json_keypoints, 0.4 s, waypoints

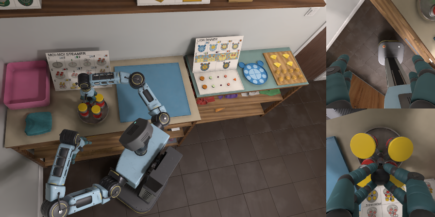R 556 -134 211, 0 0 -100, 84 55 0, 9, tips 20 -13 130, 19 13 130, -19 13 130, -19 -14 131. L 328 179 348, 0 0 -100, 0 -100 0, 112, tips 19 66 131, 19 -66 131, -19 -66 131, -19 66 131. Base. Camera -90 299 1607, 14 -43 -89, -83 -55 14
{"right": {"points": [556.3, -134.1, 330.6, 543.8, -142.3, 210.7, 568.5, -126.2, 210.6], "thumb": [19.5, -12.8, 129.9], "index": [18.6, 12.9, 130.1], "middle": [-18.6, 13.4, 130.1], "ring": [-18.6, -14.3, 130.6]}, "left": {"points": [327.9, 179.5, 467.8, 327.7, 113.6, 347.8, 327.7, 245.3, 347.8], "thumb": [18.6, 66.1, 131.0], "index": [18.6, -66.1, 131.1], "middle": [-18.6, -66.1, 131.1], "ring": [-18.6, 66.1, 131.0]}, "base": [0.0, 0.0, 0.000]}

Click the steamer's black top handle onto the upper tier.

{"right": {"points": [556.7, -134.4, 317.4, 548.2, -139.8, 197.4, 565.0, -128.9, 197.4], "thumb": [18.5, -8.2, 128.2], "index": [18.6, 4.3, 127.2], "middle": [-18.6, 5.7, 127.1], "ring": [-18.6, -5.6, 127.4]}, "left": {"points": [327.9, 179.6, 467.8, 327.7, 113.7, 347.8, 327.6, 245.4, 347.8]}, "base": [0.0, -0.3, 0.000]}
